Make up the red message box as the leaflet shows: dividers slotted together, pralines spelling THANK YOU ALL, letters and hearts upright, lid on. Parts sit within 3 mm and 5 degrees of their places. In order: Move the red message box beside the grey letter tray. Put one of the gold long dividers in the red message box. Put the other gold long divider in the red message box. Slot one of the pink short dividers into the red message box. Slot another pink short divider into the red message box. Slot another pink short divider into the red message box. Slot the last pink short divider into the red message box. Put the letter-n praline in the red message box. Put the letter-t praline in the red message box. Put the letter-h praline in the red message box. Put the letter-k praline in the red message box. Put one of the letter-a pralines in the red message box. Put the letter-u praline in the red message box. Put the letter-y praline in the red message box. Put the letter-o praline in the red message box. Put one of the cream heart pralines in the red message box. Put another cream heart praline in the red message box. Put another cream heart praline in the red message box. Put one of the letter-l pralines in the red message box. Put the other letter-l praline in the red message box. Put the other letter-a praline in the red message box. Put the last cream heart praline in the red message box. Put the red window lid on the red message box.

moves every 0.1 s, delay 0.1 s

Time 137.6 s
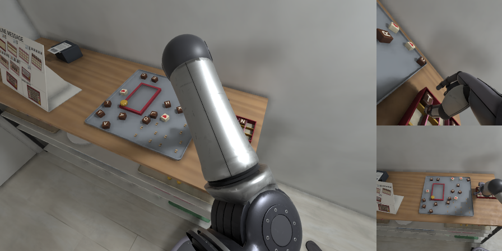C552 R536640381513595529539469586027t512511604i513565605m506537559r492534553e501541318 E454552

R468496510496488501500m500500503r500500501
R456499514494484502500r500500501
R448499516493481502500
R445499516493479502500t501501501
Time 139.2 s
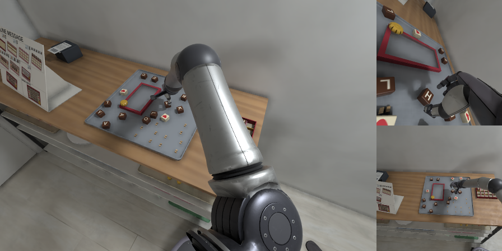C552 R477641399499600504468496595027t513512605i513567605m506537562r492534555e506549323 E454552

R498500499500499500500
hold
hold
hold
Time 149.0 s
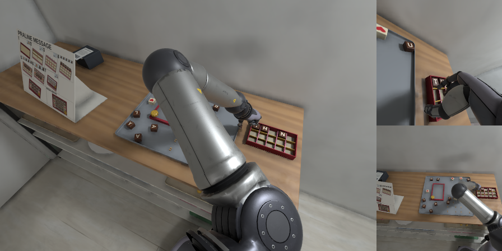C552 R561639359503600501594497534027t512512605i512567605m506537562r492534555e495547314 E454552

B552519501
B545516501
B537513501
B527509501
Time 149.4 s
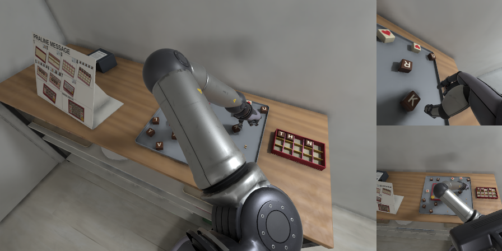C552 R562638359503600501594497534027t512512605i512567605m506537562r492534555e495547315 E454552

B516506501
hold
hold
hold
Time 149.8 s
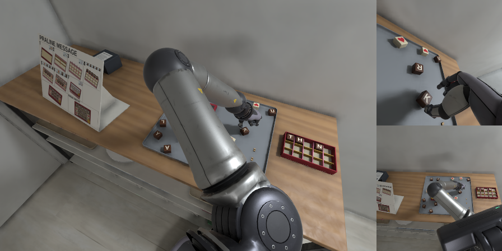C552 R562639359503600501594497534027t512512605i512567605m506537562r492534555e492547316 E454552

hold
hold
hold
hold
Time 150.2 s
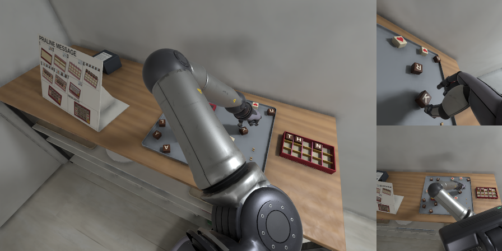C552 R561639359503600501594497534027t512512605i512567605m506537562r492534555e492547316 E454552

R500505500
R499511501500501500500
R499511501
R499507500
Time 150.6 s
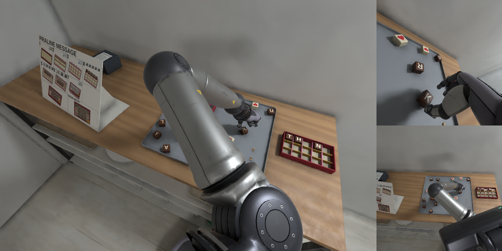C552 R561641359503600501594497533027t512512605i512567605m506537562r492534555e492549317 E454552

hold
R500500499
hold
hold
hold
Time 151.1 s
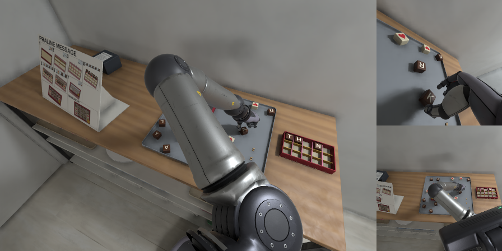C552 R561642359503600501594497533027t512512605i512567605m506537562r492534555e492551317 E454552

R500505499t500506500i500495500
R500510498
R500510498t500506500i500495500
R500506499t500505500i500494500
Rt500504500i500494500
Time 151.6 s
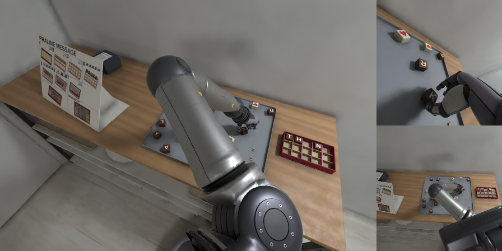C552 R561645359503600501594497533019t512517605i512563606m506537562r492534555e492552318 E454552

Rt500504500i500494500
R500500499t500505500
Rt501504499i501495499
R500498499t500505498i501494498m500500498r500501498
R500496499m500500497r500500497
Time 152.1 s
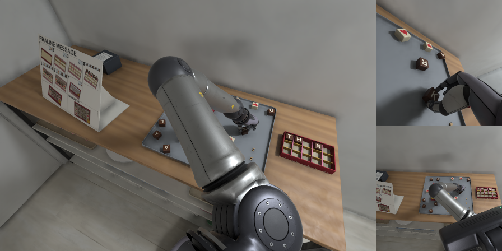C552 R561646359503600501594497533014t513521605i512558606m506537562r492534555e493553319 E454552

R499492499
R499487499t501505499m500500497r500500498
R501479499
R502473498500499499500
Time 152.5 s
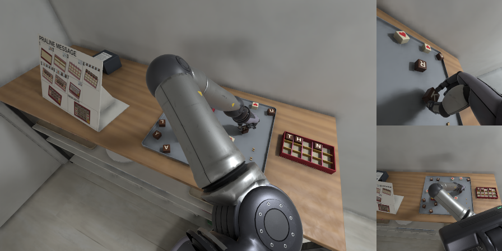C552 R561643359503600501594497533014t512520604i512557605m506537558r492534552e492551318 E454552

R502478498r500501499
R501488498
R500496499
hold
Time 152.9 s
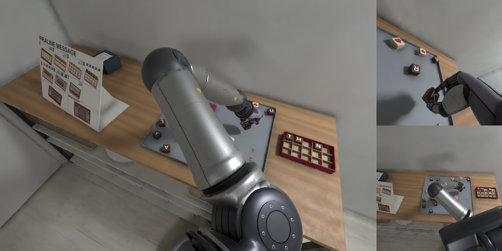C552 R562637359504600501594496534014t513520604i512557605m506537557r492535551e491547316 E454552

hold
R509493497501498499500
R520488493501494498500
R536488487502490497500
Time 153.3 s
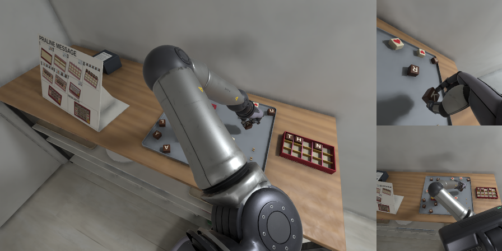C552 R564635359504600502593495535014t513520604i512557605m506537557r492535551e492546316 E454552

R548493483502486496500
R557498479502483496500
R560501478503481496500
R560502477504481496500e599489475
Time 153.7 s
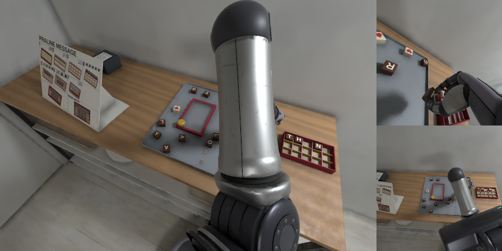C552 R585633352509599506584489554014t513520604i512557605m506537557r492535551e532527314 E454552

R559502478504481495500e578501475
R560501478504481495500e562508478
R561500478504480495500e548515485
R562500478504480496500e536522495
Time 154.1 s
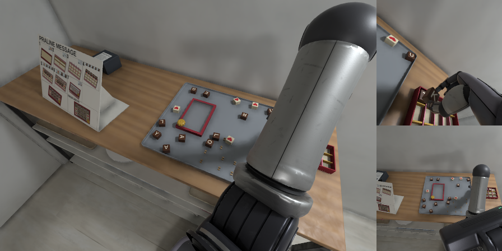C552 R604633346512598512570483569014t513520604i512557605m506537557r492535551e553527307 E454552

R561500478504481496500e527530504
R555500479504483497500e521536510
R548501481503484497500e517541513
R537504485503487498500e515542512
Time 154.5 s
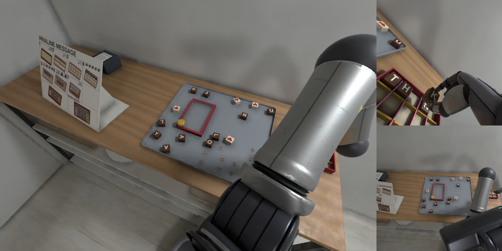C552 R626634338513597521552476582014t513520604i512557605m506537557r492535551e564537307 E454552

R528508489502491499500e513540509
R518510493502494499500e510533506
R511509495501496499500e508525503
R506506497501498499500e504516502
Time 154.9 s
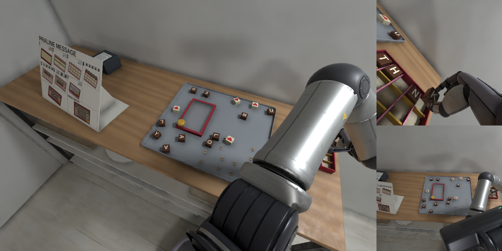C552 R636637334511596525541473587014t513520604i512557605m506537557r492535551e569553310 E454552

R503503498e502511502
R501501499
hold
hold
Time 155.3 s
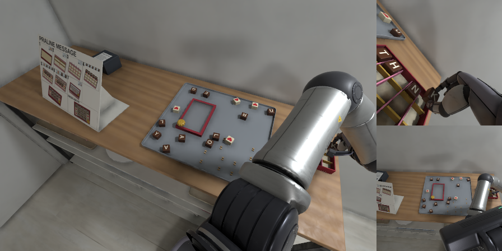C552 R638638334511596525540473587014t513520604i512557605m506537557r492535551e570556311 E454552

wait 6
R498499501
hold
R498499501
hold
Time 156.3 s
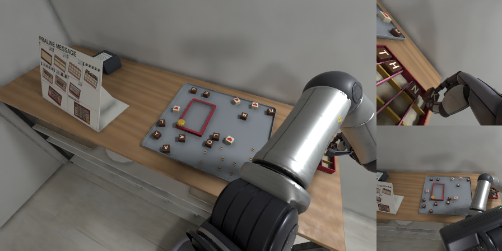C552 R638638334511596525540473587014t513520604i512557605m506537557r492535551e570556311 E454552

hold
R498504499502499498500
R498509498504499497500
R498515498e504515500
R499518499e503518501
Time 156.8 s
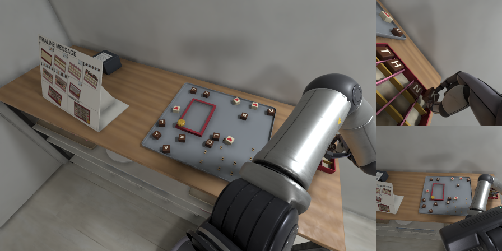C552 R637641334513595528539469587014t513520604i512557605m506537557r492535551e570557311 E454552

R500515500t499505499m500500499e503517501
R499510500e501511501
R499504500
hold
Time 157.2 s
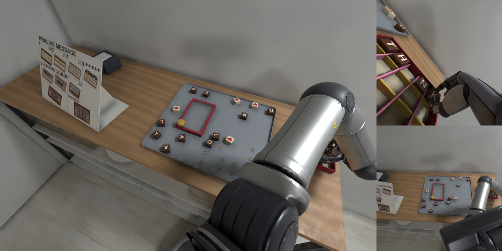C552 R637646334513595529539469587014t512520604i512557605m506537556r492535551e571562311 E454552

hold
hold
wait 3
Re503498497
hold
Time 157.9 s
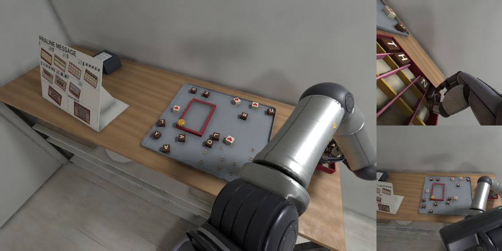C552 R638646334513595528539469587014t512520604i512557605m506537556r492535551e571562311 E454552

Rt501503500i501497500
Rt500501500i500499500
R499499500t500498500i500501500
Rt500497500i500502500
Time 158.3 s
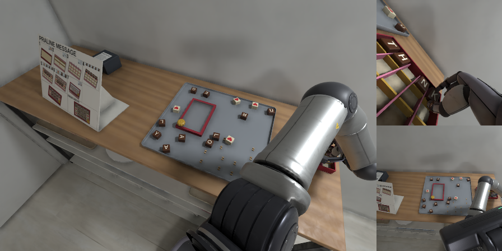C552 R638646334513595528539469587014t512521604i512558605m506537556r492535551e572562311 E454552

R499497500t500496500i500504500
R499492500t500493500i500508500m500500501r500500501
R498485500i500509500m500500503r500499503e498487499
R497477500i500505500m499500505r500499504e494482501
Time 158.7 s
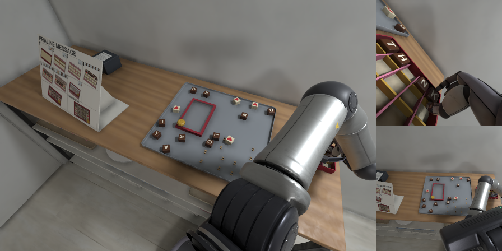C552 R637645334513595528539469587020t512516604i512562605m506537556r492535551e571561311 E454552

R493476500500502500500t501498500
R485484502500504500500r500500502
R472493504499507502500m500500501
R456498507499510503500m500500501
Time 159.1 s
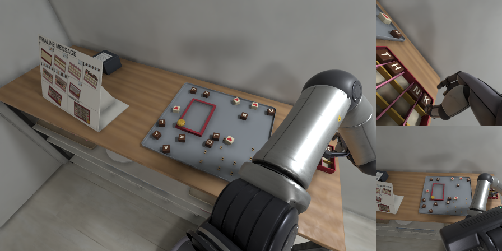C552 R635638334514595528541468586027t512512604i512567605m505537561r492534555e569554312 E454552

R444499509499513504500
R436499510499515505500
R433499510498516505500
R432499510498516506500
